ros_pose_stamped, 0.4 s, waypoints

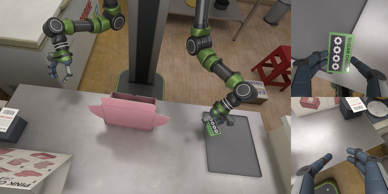R 438 -402 914, 52 -26 -81, -33 -94 9, 36, tips 0 -27 145, 12 26 147, -12 26 147. L 563 388 855, 12 5 -99, 33 -94 0, 52, tips 0 34 145, 12 -35 147, -12 -35 147. Base. Camera 923 22 1624, -52 2 -85, -9 99 8
right_pose: {position: {x: 0.4382, y: -0.4019, z: 0.9143}, orientation: {x: 0.941, y: -0.147, z: 0.292, w: 0.091}}
right_gripper: {position: 0.0355}
right_thumb: {thumb_x: 0.0000, thumb_y: -0.0268, thumb_z: 0.1453}
right_index: {index_x: 0.0115, index_y: 0.0260, index_z: 0.1468}
right_middle: {middle_x: -0.0115, middle_y: 0.0257, middle_z: 0.1468}
left_pose: {position: {x: 0.5625, y: 0.3885, z: 0.8554}, orientation: {x: -0.984, y: -0.166, z: -0.063, w: 0.012}}
left_gripper: {position: 0.0525}
left_thumb: {thumb_x: 0.0000, thumb_y: 0.0345, thumb_z: 0.1453}
left_index: {index_x: 0.0115, index_y: -0.0349, index_z: 0.1466}
left_middle: {middle_x: -0.0115, middle_y: -0.0353, middle_z: 0.1465}
base: {forward: 0.0000, left: 0.0000, turn_left: 0.000}

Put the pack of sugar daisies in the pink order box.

right_pose: {position: {x: 0.4382, y: -0.4022, z: 0.9141}, orientation: {x: 0.941, y: -0.147, z: 0.292, w: 0.091}}
right_thumb: {thumb_x: 0.0000, thumb_y: -0.0264, thumb_z: 0.1460}
right_index: {index_x: 0.0115, index_y: 0.0253, index_z: 0.1467}
right_middle: {middle_x: -0.0115, middle_y: 0.0258, middle_z: 0.1467}
left_pose: {position: {x: 0.5315, y: 0.2171, z: 0.8800}, orientation: {x: -0.995, y: -0.067, z: -0.069, w: 0.006}}
left_gripper: {position: 0.0382}
left_thumb: {thumb_x: 0.0000, thumb_y: 0.0254, thumb_z: 0.1438}
left_index: {index_x: 0.0115, index_y: -0.0257, index_z: 0.1453}
left_middle: {middle_x: -0.0115, middle_y: -0.0278, middle_z: 0.1455}
base: {forward: -0.0001, left: 0.0000, turn_left: 0.000}
